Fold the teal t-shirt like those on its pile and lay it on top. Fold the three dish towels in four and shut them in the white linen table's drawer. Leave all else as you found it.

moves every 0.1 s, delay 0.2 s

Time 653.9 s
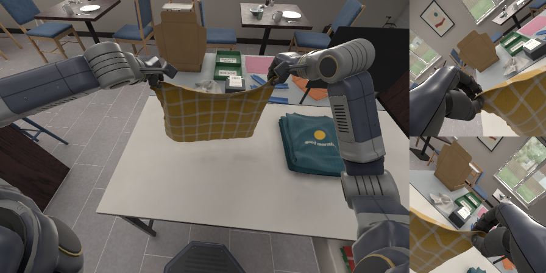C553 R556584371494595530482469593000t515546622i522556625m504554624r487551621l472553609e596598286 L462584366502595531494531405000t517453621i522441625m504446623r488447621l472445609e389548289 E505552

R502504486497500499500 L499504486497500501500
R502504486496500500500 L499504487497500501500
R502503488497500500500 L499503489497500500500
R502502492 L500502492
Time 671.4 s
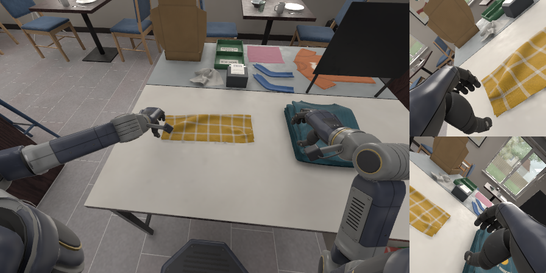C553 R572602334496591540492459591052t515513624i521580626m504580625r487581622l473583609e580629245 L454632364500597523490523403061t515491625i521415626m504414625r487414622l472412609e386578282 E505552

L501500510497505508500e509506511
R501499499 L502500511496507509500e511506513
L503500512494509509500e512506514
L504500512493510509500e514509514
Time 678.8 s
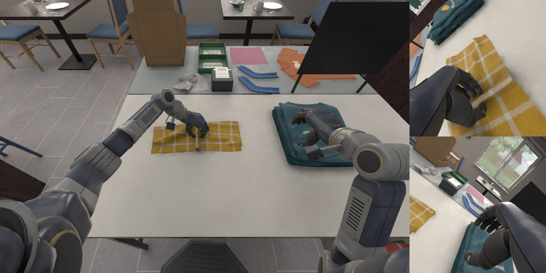C553 R572603334496591540492459591052t515513624i521580626m504580625r487581622l473583609e580629244 L490654370502600500400502493022t516467622i520432624m504429625r488431622l472429609e428602304 E505552

Lt500511502i500494501m500496501
Lt500509501i500495500
Lt500508501m500498501
Li500498500m500498500
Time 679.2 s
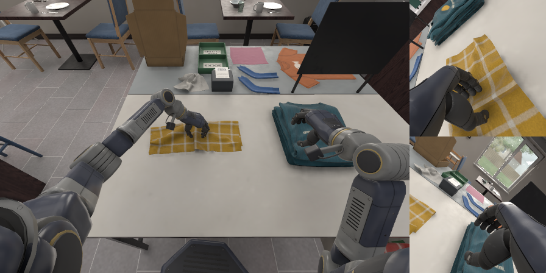C553 R572603334496591540492459591052t515513624i521580626m504580625r487581622l473583609e580629245 L490654370502600500400502493038t515479624i521426625m504426625r488425622l472423609e428602304 E505552

Lt501497500i500501500m500501500r500505500l500505500
Lt501487498i500506500m500503499
Lt502479496i500510499m500506499
L500502498t502478495i500510499m500506499r500502500l500502500
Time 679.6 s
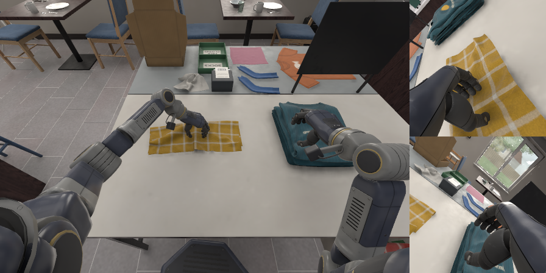C553 R572603334496591540492459591052t515513624i521580626m504580625r487581622l473583609e580629245 L490654370501600501400501493042t515481624i521424625m504425625r488427622l472425609e428602304 E505552

Lt501484496i500510498m500506499r500503500l500503500
Lt500493499m500505500r500505500l500505500
Lt500500501i500504500r500506500l500506500
Lt500504502i500501501r500505500
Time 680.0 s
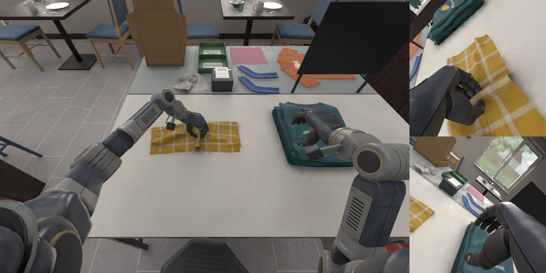C553 R572603334496591540492460591052t515513624i521580626m504580625r487581622l473583609e580629244 L490654370501600500400502493009t516458620i521435624m504433624r488431622l472429609e428602304 E505552

Lt499505502m500501501r500504500l501504500
Lt499505502i500499501r500503500l501503500
Lt499505502l500503500
Lr500502500
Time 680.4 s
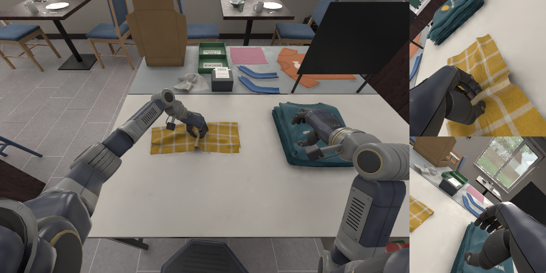C553 R572603334496591540492459591052t515513624i521580626m504580625r487581622l473583609e580629245 L490654370502600500400502493010t516461622i521437624m504435624r488437622l472435609e428602304 E505552

Lt500503501m500501500r500502500l500502500
Lt500503501i500498501
hold
Lt500504501m500500501r500498500l500498500
Lt500504501i500499501m500500501r500497500l500497500
Lt500504501r500496500l500496500
Lt500499500i501500500r500503500l500503500
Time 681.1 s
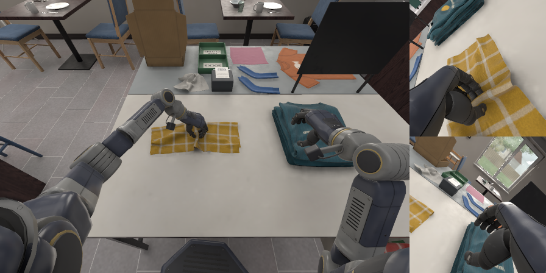C553 R572603334496591540492459591052t515513624i521580626m504580625r487581622l473583609e580629245 L490654370502600500400502493014t515466624i521437625m504436625r488439622l472437609e428602304 E505552

Lt501491498i500504499m500503499
Lt502483494i500508497m500505498
Lt501484494i499508497r500502500l500502500
Lt501487495i499508498m500504499
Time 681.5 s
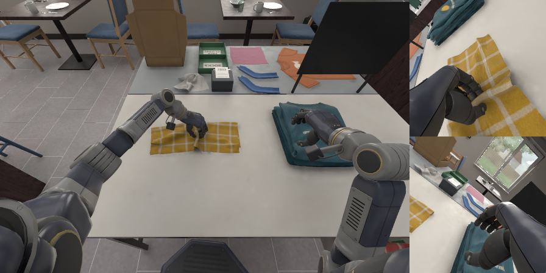C553 R572603334496591540492460591052t515513624i521580626m504580625r487581622l473583609e580629245 L490654370502600500400502493009t516462623i521439625m504438625r488441622l472439609e428602304 E505552

Lr500501500
Lt501488496i500507498
Li500508497m500504499r500502500l500502500
Lt502487495
Li500509497r500502500
Lm500504499
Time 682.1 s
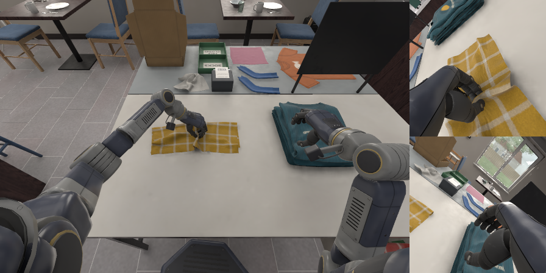C553 R572603334496591540492459591052t515513624i521580626m504580625r487581622l473583609e580629245 L490654370502600500400502493001t516457622i521441624m504441624r488443622l472441609e428602304 E505552

Ll500501500
Lt502487495i499509497
Lr500501500
Lm500504499
L499499499500500500500i499510497l500501500
L499494499500500499500t502486495
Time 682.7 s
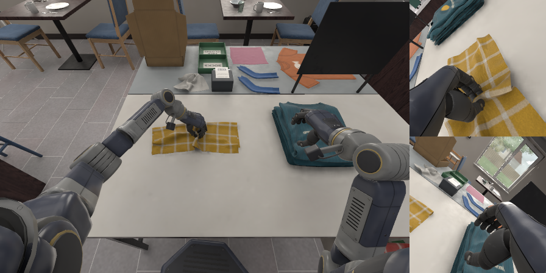C553 R572603334496591540492459591052t515513624i521580626m504580625r487581622l473583609e580629245 L490654370502600500400502493000t516457622i521442625m504442624r488445622l472443609e428602304 E505552

L499487499500500497500t502486494m501504498r500501500e495496501
L499480499500500496500i499510497l501501500e493494501
L499476499500500496500t502485494i499511496m501505498r500501500
L500475499500500496500
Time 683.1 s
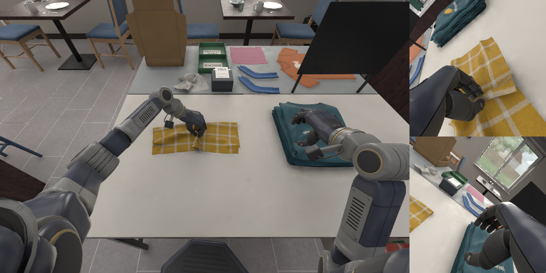C553 R572603334496591540492460591052t515513624i521580626m504580625r487581622l473583609e580629244 L490651370504600500400504493000t515456622i521442625m504442625r488446622l472444609e426601304 E505552

L499475499501500495500
L499476499501500495500r500501500l500501500
L499476499500500496500m500506498
L499476499500500496500
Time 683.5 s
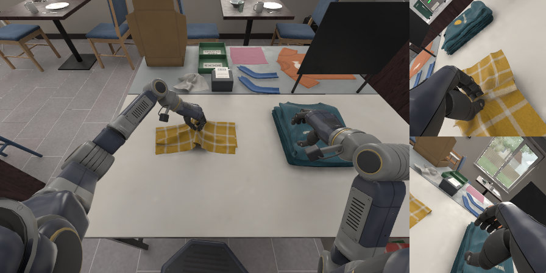C553 R572603334496591540492459591052t515513624i521580626m504580625r487581622l473583609e580629244 L490640370511599501401511494000t515456623i520442625m504442625r488447622l473445609e424600304 E505552

L499476499500500495500i500512496
L499476499500500495500e495494502
L499476499500500496500
L499476499500500496500t502484493r500501500
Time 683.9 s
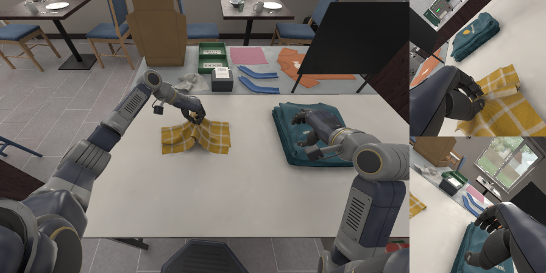C553 R572603334496591540492460591052t515513624i521580626m504580625r487581622l473583609e580629244 L490630370518598501402518494000t515456623i521442625m504442625r488447622l473445609e422598304 E505552

L499476498500499495500
L499477497501499496500l500501500
L499477496501500496500
L499476496500500495500
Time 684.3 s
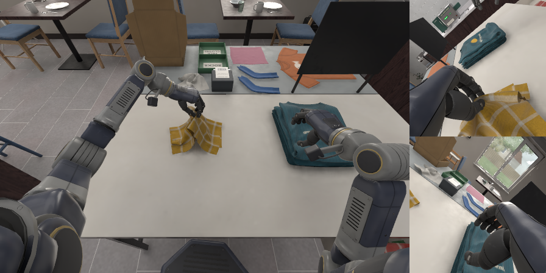C553 R572603334496591540492460591052t515513624i521580626m504580625r487581622l473583609e580629244 L490619370524597502403524493000t516457623i521442625m504442625r488448622l473446609e420596304 E505552

L498476496500499495500
L498477495500499496500e494494500
L498477494500500496500
L498476494500500496500
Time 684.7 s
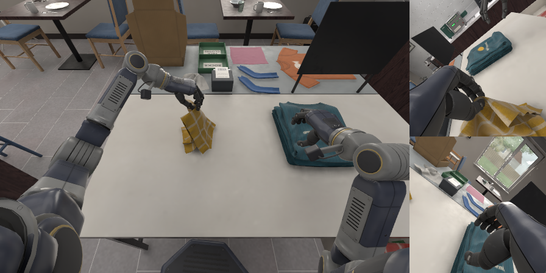C553 R572603334496591540492460591052t515513624i521580626m504580625r487581622l473583609e580629244 L490609368531595503405531492000t516457623i521442625m504442625r488448622l473446609e418595304 E505552

L498476494500499495500
L498477494501499495500
L498479494501500496500
L499483495500500497500
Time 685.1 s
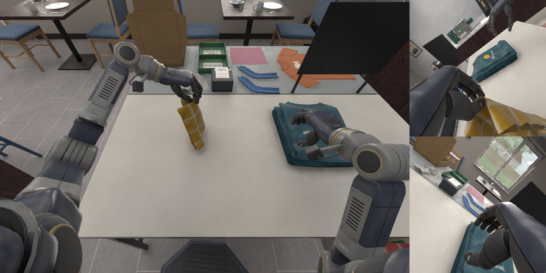C553 R572603334496591540492460591052t515513624i521580626m504580625r487581622l473583609e580629244 L489599366537593503408537491000t516456623i521442625m504442625r488448622l473446609e416594304 E505552

L499489497
L499495498
hold
hold
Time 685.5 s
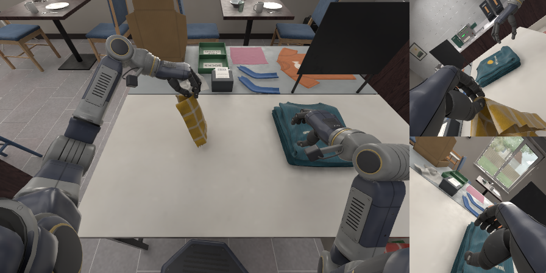C553 R572603334496591540492460591052t515513624i521580626m504580625r487581622l473583609e580629244 L489592365540591504409540491000t516456623i521442626m504442625r488448622l473446609e415593304 E505552

hold
hold
hold
hold
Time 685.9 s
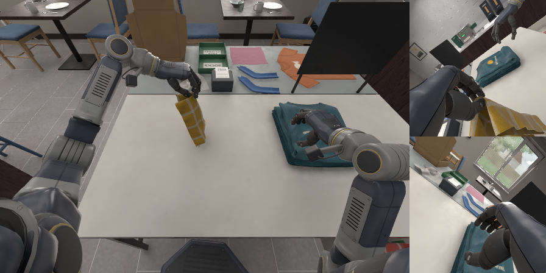C553 R572603334496591540492460591052t515513624i521580626m504580625r487581622l473583609e580629244 L489592365540591504409540491000t516456623i521442626m504442625r488448622l473446609e415593304 E505552

hold
hold
hold
hold
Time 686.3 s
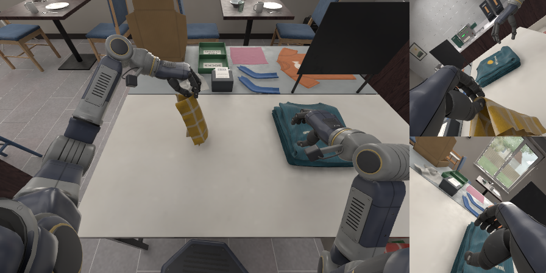C553 R572603334496591540492460591052t515513624i521580626m504580625r487581622l473583609e580629244 L489592365540592504409540491000t516456623i521442626m504442625r488448622l473446609e415593304 E505552

hold
hold
hold
hold
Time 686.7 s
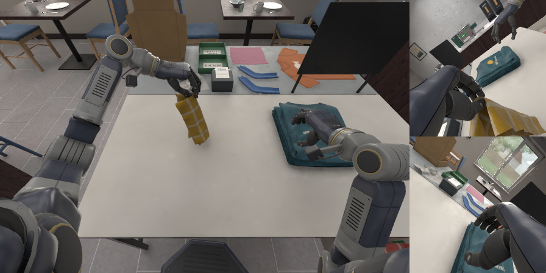C553 R572603334496591540492460591052t515513624i521580626m504580625r487581622l473583609e580629244 L489592365540592504409540491000t516456623i521442626m504442625r488448622l473446609e415593304 E505552

hold
hold
hold
hold
hold
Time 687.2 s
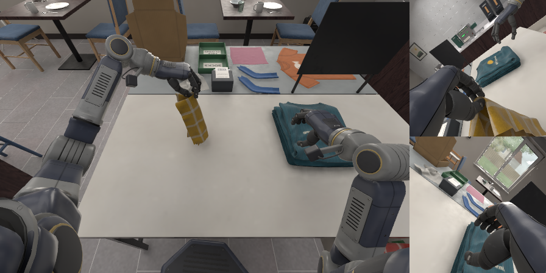C553 R572603334496591540492460591052t515513624i521580626m504580625r487581622l473583609e580629244 L489592365540592504409540491000t516456623i521442626m504442625r488448622l473446609e415593304 E505552

hold
hold
hold
hold
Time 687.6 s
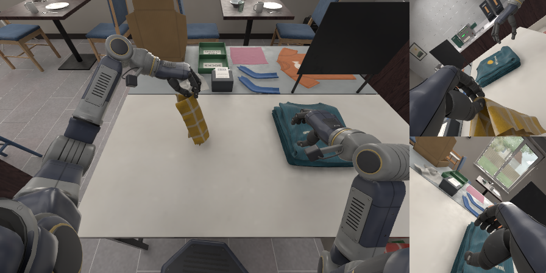C553 R572603334496591540492460591052t515513624i521580626m504580625r487581622l473583609e580629244 L489592365540592504409540491000t516456623i521442626m504442625r488448622l473446609e415593304 E505552

hold
hold
hold
hold
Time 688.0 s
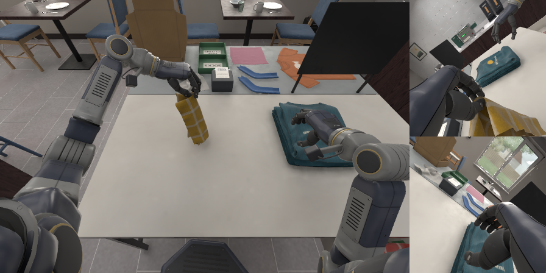C553 R572603334496591540492460591052t515513624i521580626m504580625r487581622l473583609e580629244 L489592365540592504409540491000t516456623i521442626m504442625r488448622l473446609e415593304 E505552

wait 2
L497499494
L494499488
L489499483500499500500e488507488
L486499478e486509485
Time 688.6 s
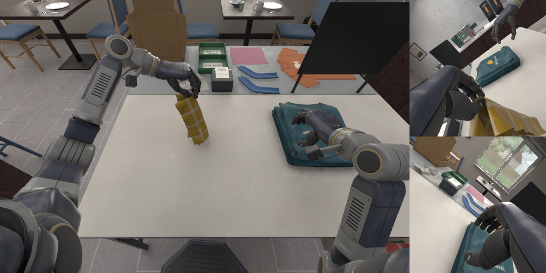C553 R572603334496591540492460591052t515513624i521580626m504580625r487581622l473583609e580629244 L488592364540592504409540492000t516456623i521442626m504442625r488448622l473446609e415593303 E505552

L485498476500499499500e487510484
L486498476
L486499477500499500500
L486499477
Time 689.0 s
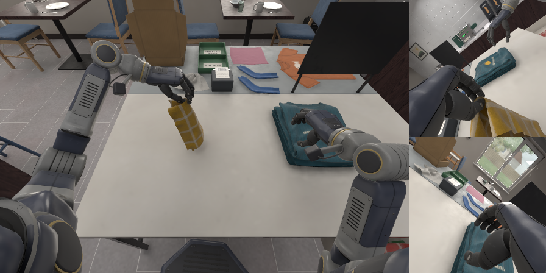C553 R572603334496591540492460591052t515513624i521580626m504580625r487581622l473583609e580629244 L483592356541591505409541490000t516456623i521442626m504442625r488448622l473446609e409597297 E505552

L486498477
L486498477500499500500
L485499477
L485499477
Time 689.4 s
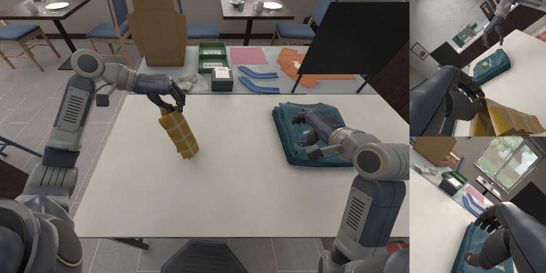C553 R572603334496591540492460591052t515513624i521580626m504580625r487581622l473583609e580629244 L477592346541591505409541489000t516456623i521442626m504442625r488448622l473446609e405602289 E505552

L486499477499499500500e492506483
L487499478
L489499481
L492498486500500500500
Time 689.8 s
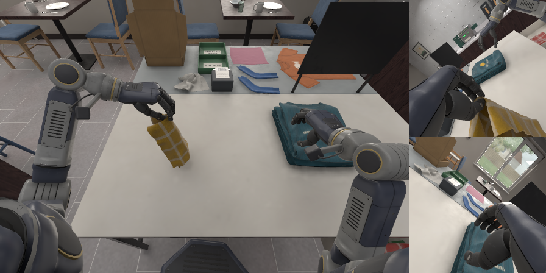C553 R572603334496591540492460591052t515513624i521580626m504580625r487581622l473583609e580629245 L470591336541591506410541487000t516456623i521442626m504442625r488448622l473446609e402606281 E505552

L496499493
hold
hold
hold
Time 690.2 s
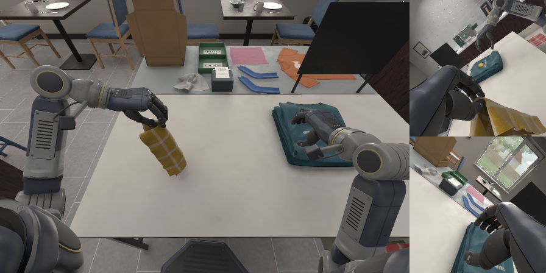C553 R572602334496591540492460591052t515513624i521580626m504580625r487581622l473583609e580629245 L467591331541591506410541487000t516456623i521442626m504442625r488448622l473446609e401608277 E505552

hold
B499499500
B496495500
B490488499
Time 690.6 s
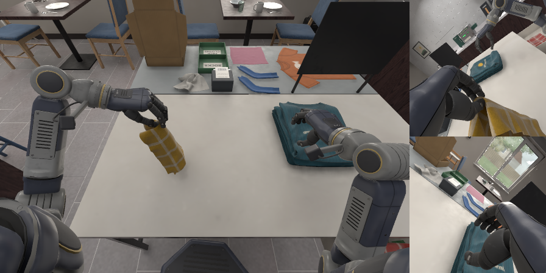C553 R572603334496591540492460591052t515513624i521580626m504580625r487581622l473583609e580629245 L467591330541591506410541487000t516456623i521442625m504442625r488448622l473446609e401608277 E505552

B484480498
B478473497
B472467496
B468462496
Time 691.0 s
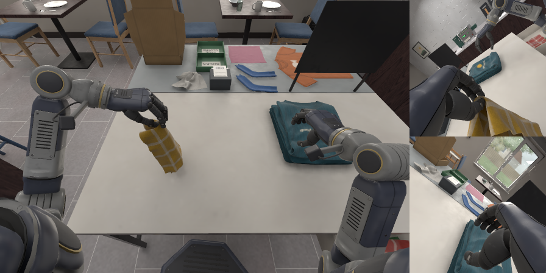C553 R573602333497592540492460591052t515513624i521580626m504580625r487581622l473583609e582629243 L467591330541591505410541487000t516456623i521442626m504442625r488448622l473446609e403608275 E505552

B464457496
B461453495
B459451495
B458449495
